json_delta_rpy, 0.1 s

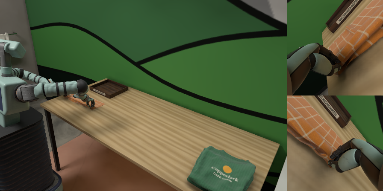R 563 -182 25, 5 0 -100, 100 2 5, 0, tips 14 34 103, 18 47 105, 4 47 104. L 545 162 25, 17 1 -98, -98 -2 -17, 0, tips 12 -36 103, 18 -47 105, 3 -49 104. Base. Camera -495 -1585 1020, 70 55 -45, 63 -78 3

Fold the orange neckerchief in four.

{"right": {"position": {"x": -2.4, "y": 0.1, "z": -0.3}, "rotation": {"roll": 0.2, "pitch": 0.3, "yaw": 0.0}, "grip": 0.45, "thumb": {"thumb_x": -0.6, "thumb_y": -6.5, "thumb_z": 0.4}, "index": {"index_x": -0.2, "index_y": 5.5, "index_z": 0.4}, "middle": {"middle_x": 0.1, "middle_y": 3.9, "middle_z": 0.2}}, "left": {"position": {"x": -2.4, "y": 0.0, "z": 0.2}, "grip": 0.46, "thumb": {"thumb_x": -0.3, "thumb_y": 7.3, "thumb_z": 0.4}, "index": {"index_x": 0.1, "index_y": -6.2, "index_z": 0.2}, "middle": {"middle_x": -0.1, "middle_y": -4.2, "middle_z": 0.1}}}
